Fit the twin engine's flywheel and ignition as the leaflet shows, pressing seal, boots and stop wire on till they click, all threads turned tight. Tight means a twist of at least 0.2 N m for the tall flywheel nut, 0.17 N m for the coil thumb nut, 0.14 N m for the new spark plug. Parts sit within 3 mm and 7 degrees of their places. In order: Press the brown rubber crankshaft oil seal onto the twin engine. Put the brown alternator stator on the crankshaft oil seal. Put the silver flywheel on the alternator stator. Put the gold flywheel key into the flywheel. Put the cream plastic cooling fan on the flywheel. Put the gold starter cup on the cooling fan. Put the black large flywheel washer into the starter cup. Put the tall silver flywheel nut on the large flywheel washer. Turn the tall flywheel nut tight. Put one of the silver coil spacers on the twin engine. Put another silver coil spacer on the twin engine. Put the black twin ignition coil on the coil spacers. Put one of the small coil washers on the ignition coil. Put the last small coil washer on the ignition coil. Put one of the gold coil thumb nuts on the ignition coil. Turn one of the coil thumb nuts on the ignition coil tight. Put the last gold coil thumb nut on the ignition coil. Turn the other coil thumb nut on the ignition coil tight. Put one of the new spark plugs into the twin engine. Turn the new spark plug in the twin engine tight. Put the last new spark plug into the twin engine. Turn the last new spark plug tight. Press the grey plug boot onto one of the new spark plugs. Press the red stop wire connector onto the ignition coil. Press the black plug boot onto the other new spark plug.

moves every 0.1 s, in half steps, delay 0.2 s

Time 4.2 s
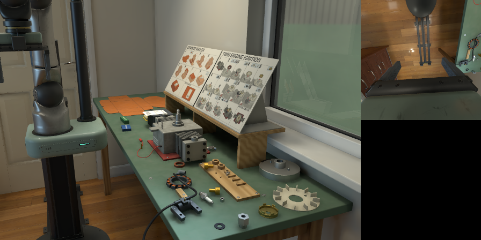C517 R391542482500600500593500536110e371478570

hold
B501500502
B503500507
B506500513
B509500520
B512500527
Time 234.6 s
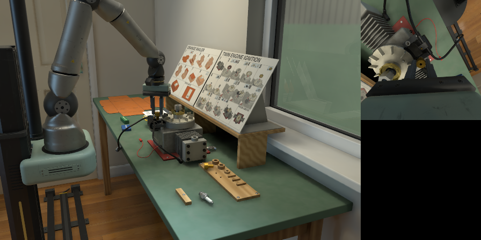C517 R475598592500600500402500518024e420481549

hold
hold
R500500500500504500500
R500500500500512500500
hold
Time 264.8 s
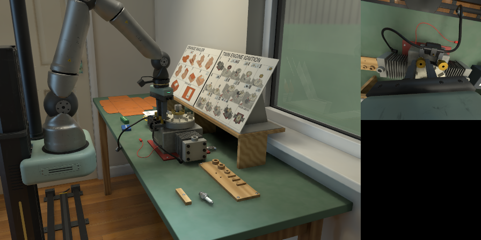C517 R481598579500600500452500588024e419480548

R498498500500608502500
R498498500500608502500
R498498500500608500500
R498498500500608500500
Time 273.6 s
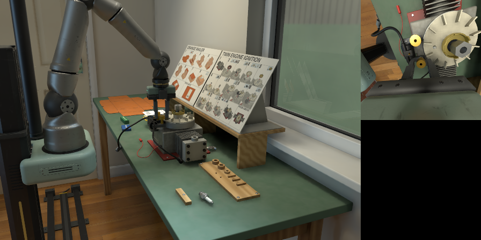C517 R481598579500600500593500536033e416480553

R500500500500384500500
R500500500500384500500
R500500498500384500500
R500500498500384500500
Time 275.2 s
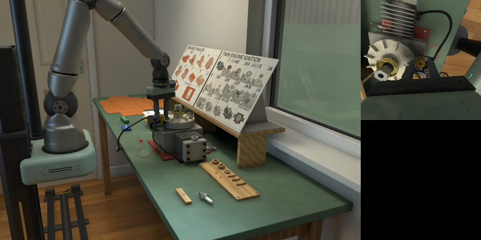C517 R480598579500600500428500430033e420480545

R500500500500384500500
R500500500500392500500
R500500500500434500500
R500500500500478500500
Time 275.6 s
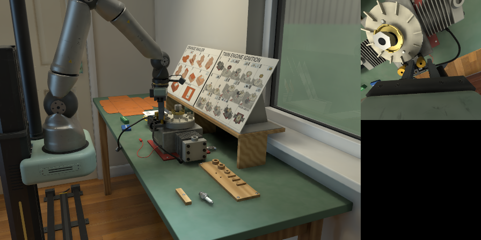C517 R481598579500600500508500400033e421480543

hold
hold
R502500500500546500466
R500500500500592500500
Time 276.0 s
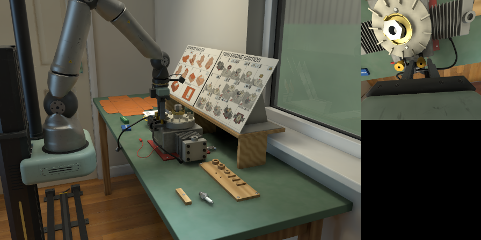C517 R480598579500600500527500404033e421481543

R500500500500606500500
R500500500500608500500
R500500500500608500500
R500500500500608500500
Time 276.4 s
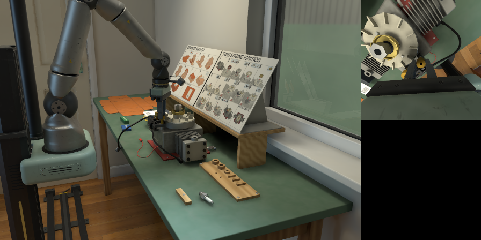C517 R481598579500600500464500407023e421480544

R500500500500608500500
R500500500500608500500
R500500500500608500500
R498500500500608500500
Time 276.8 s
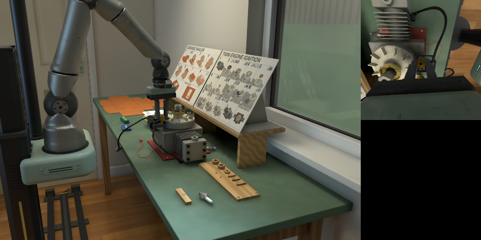C517 R481598579500600500407500463023e420480546

R498500500500608500500
R498500500500608500500
R498500500500608500500
R498500500500608500500
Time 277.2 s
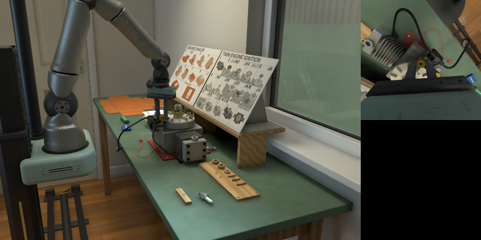C517 R481598579500600500410500544023e419480547

R498500500500608500500
R498500500500608500500
R498500500500608500500
R498500500500604500500
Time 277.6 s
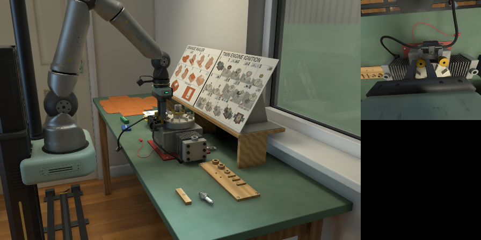C517 R481598579500600500471500596023e419480549

R498500500500578500500
R500500500500552500500
R500500500500540500500
R500500500500536500500
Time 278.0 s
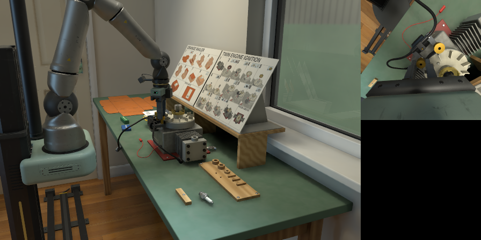C517 R480598579500600500535500594024e418480550

R500500500500538500500
R500500500500494500500
hold
hold
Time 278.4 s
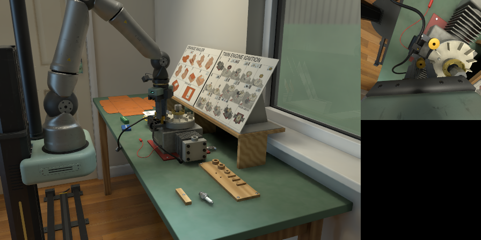C517 R480598579500600500556500583023e417480551

hold
hold
R500500500500506500500
R500500500500512500500
R500500500500512500500
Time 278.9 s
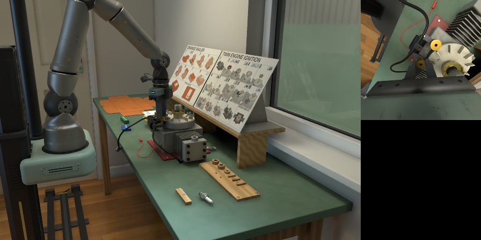C517 R480598579500600500549500587023e418480550

hold
hold
R500500500500502500540
R500500500500502500540
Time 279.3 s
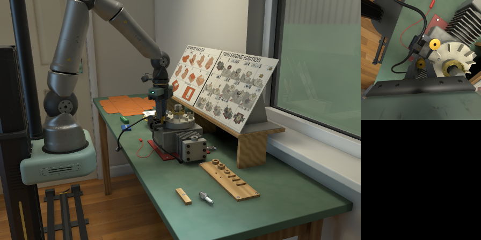C517 R480598579500600500553500585023e418480550

R500500500500502500538
hold
R500496500
R504480496500498500500
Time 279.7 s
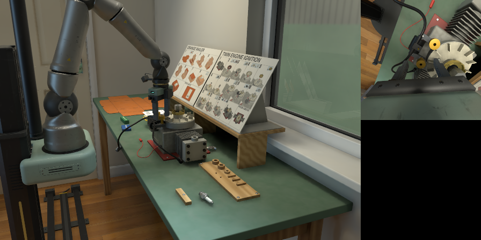C517 R480598579500600500554500584067e418480550

R514466488500492500500
R544474464500474498500
R574492446498458498500
R590506444498450498500
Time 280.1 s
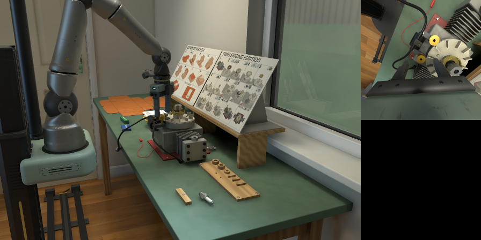C517 R483593577500600500549500587067e416480549

R596514454500446496500
R600526474500446496500
R602538494498446496500
R602546508498446496500
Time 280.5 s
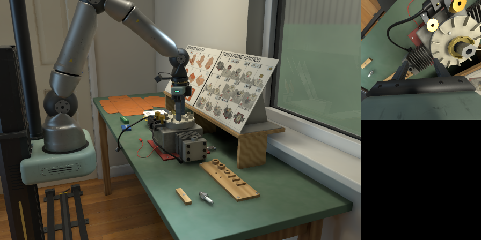C517 R503595566502600500513499599067e427483549

R596548514500450496500
R570544512502464496500
R540536508500480496500
R516520504500492498500
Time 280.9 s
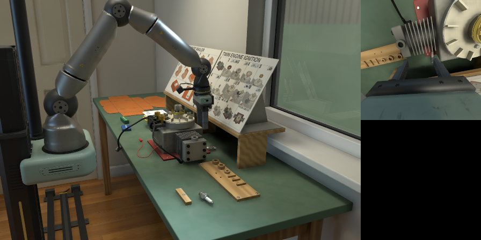C517 R524605568504600501475500597067e447494552

hold
hold
hold
hold
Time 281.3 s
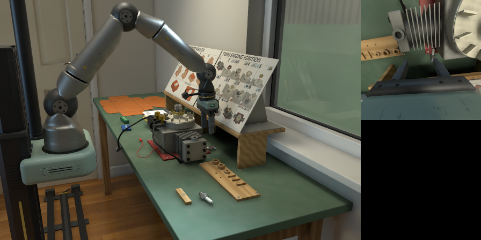C517 R528608568505600502469500595067e452498552

hold
R506506500504498486519
R514512500510496472500
R514512500512494466500
R516512500512494464500
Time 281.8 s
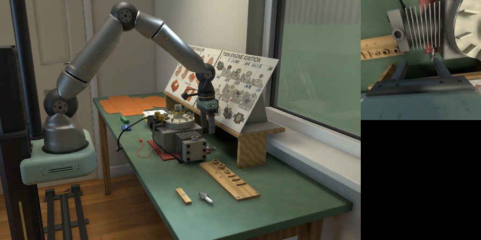C517 R528609568509600503469500595084e451497551

R516512502512496464500
R516512502512496466500
R516518502510496472500
R516526504508496480500
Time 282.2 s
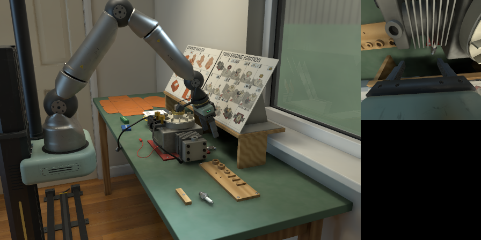C517 R532612569534593513465500594086e448494546

R518534510506496486500
R520536510504498490500
R516536510504498494500
R510534510504498500500
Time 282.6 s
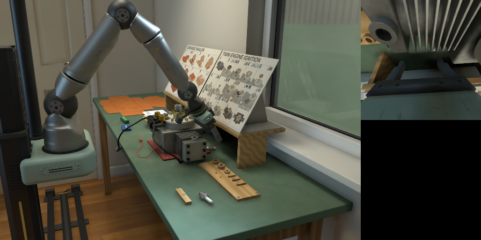C517 R535617570548585520462500593086e453497540

R502532510506498506500
R496530510508500510500
R494524508508500512500
R494518508506498512500
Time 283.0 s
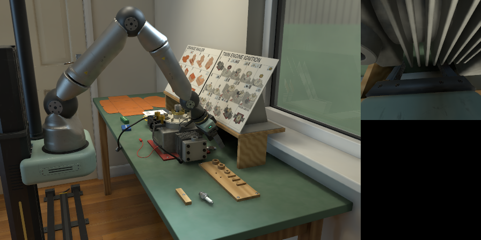C517 R538625572548584523461497592086e460502537

R496510504504498508500
hold
hold
hold
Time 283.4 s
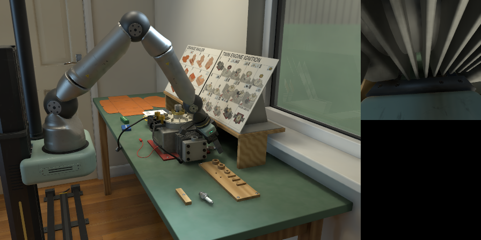C517 R536629573541587527461490591086e463506533

R498502500502500504500
R496506504504500508500
R496510504504500512500
R496510506504500510500
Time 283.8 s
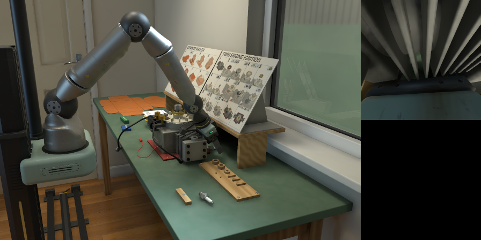C517 R536629574540587528461489591086e463506532

R498512506502500508500
R500510506
R502510506500502504500
hold
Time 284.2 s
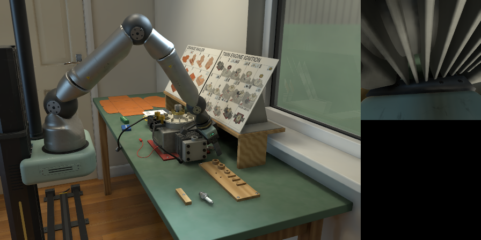C517 R536631575534589530462484591086e465508531

hold
R502502502498500500460
R500502502498500500460
R500504498498500500460
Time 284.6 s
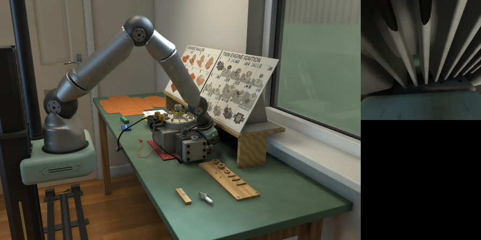C517 R536632575532590530463483591085e466509531

R500508494498500500484
hold
R500508494
hold
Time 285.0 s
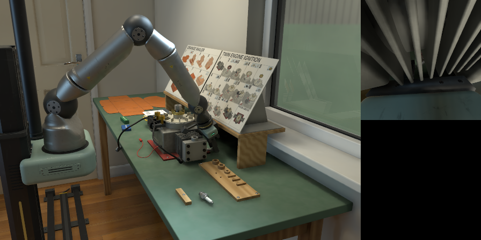C517 R536631576532590530462483591030e466509532

hold
R502508494496502500529
R502508490492502496500
R502506488486500492500
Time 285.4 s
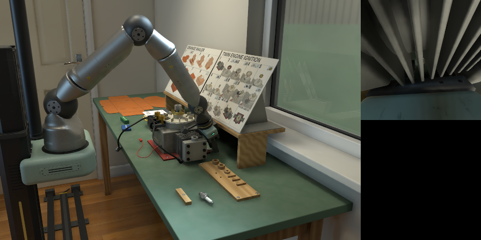C517 R536631576532590530462483591030e466509532

R500498496490500492500
R500498498
R502506494496500502500
R502508496492500504500
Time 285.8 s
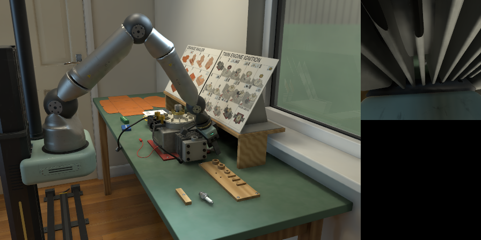C517 R536632574536590525462490592059e465507537

R500508494488502502500
R502504488486506498500
R502502486488506496500
R504502486492504498500
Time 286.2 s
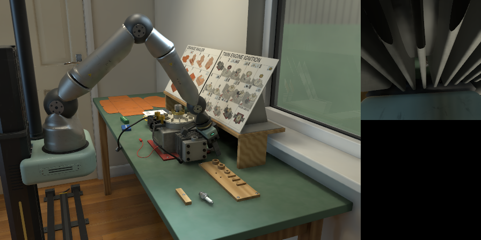C517 R536634573535592519463495593060e464507543

R504502486494502500500
R502502492
R500500498498500500500
hold
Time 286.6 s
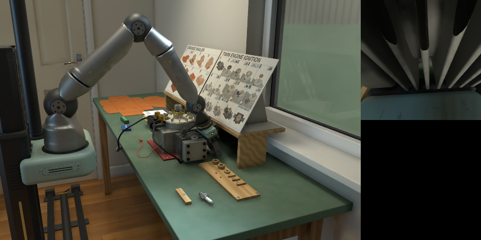C517 R537634570537592512466501594059e463507550

hold
R496492498498500500500
R492484498496500500500
R488478498496500502500
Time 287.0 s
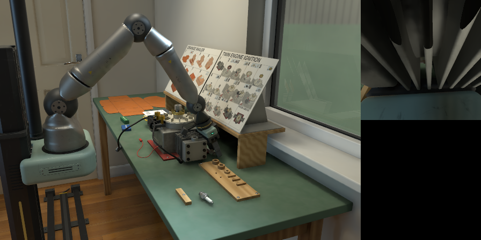C517 R537634570537592511466502594059e463507550

R486476496498500504500
R486468494502500504500
R488462496504502504500
R490456496502504510500
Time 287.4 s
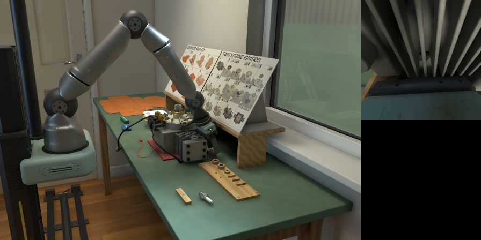C517 R535629569536593509466504594059e459504552

R488454498498504520500
R490448498494502526500
R490448500490502530500
R492448500490502530500
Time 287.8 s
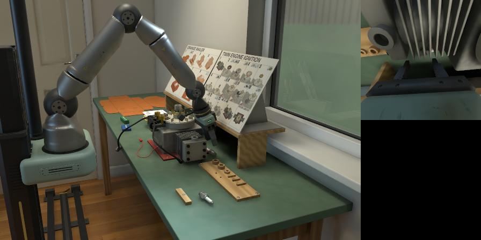C517 R532620568528595509468500595059e454499550

R494456500492502526500
R496474496494500516500
R498494500498500506500
hold
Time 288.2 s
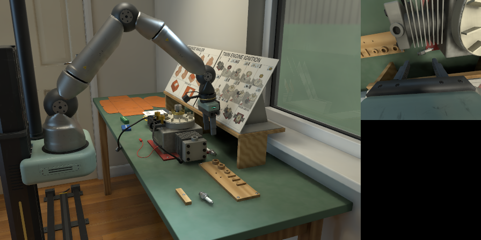C517 R530609568508600503469500595059e453498552

hold
R500500500
hold
R500502500502498498524
R500518500508494490500
R498534498514488482500
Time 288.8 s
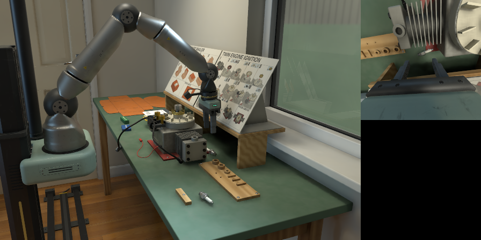C517 R530608568505600502469500595059e453499553

R498540500516486480500
R500540502514488482500
R502540504508492488500
R504538506504496494500
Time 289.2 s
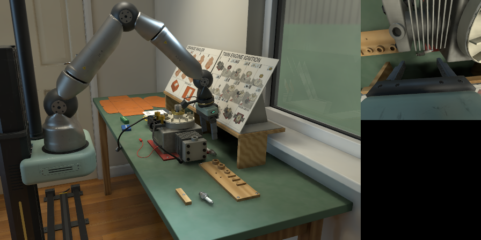C517 R530614568515598511462495592083e453498548

R506538508
R506538508
R504532510
R504526508
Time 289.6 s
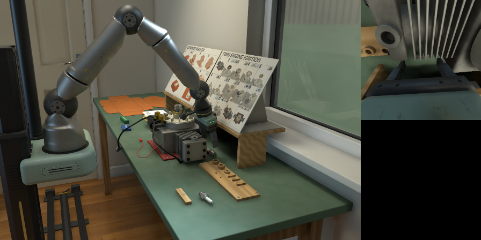C517 R530623569520597516458494591083e457501545

R504522506
R504520504
R502510502
hold
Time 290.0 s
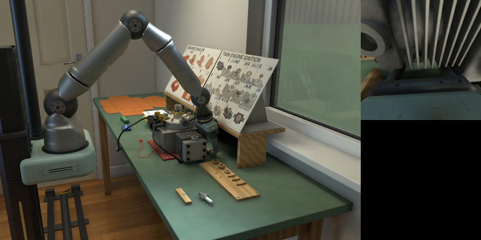C517 R531629571520597516458494591083e461505546

hold
R500504500
R500508502
R502510502
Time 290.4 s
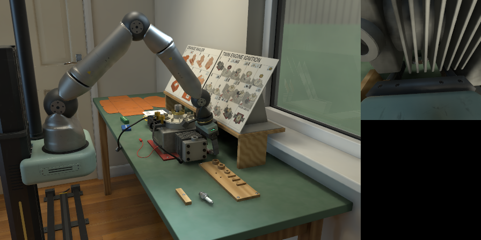C517 R532630571520597516458494591083e462506547

R502510502
R502510502
R502510504
R500512502
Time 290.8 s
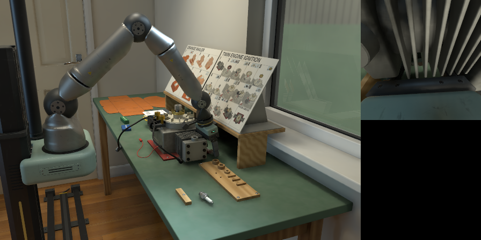C517 R532633572520597516458494591083e463507547

R500508502
hold
hold
R500502500500500498497
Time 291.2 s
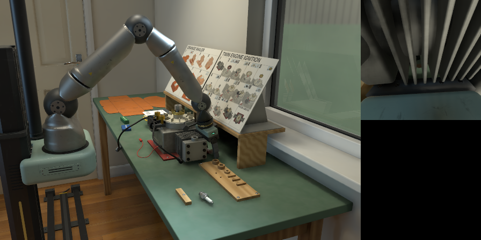C517 R532634572520597516458494591083e464508547

hold
R502502498500502500497
hold
R500502498500500500497
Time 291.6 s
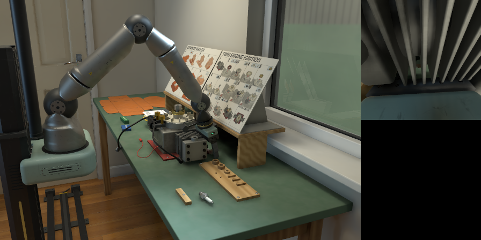C517 R532634573521596516458494591077e464508547

hold
R500502498500500500497
hold
R500502500498500500497
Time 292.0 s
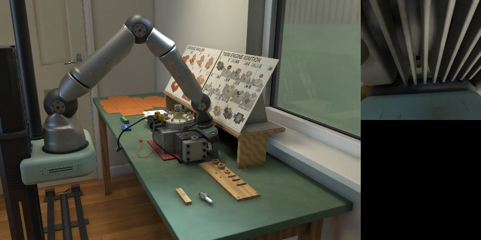C517 R532634572521596517458493591072e464508547

R500502500
R500502500500500500497
hold
R500502500498500500497
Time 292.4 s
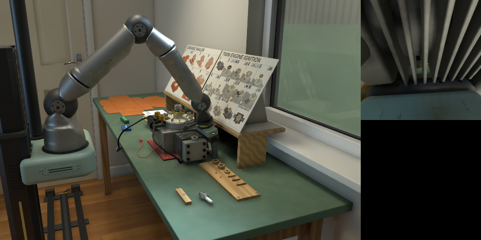C517 R532634572520596516458493591070e464508547

R500502500498500498497
R500502500500500498497
R500502500500500500500
hold
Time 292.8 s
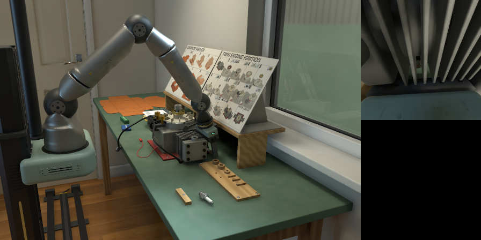C517 R532634572521596516458494591070e464508547

hold
R500498498
R498490498
R498482496500500500497
R498480496
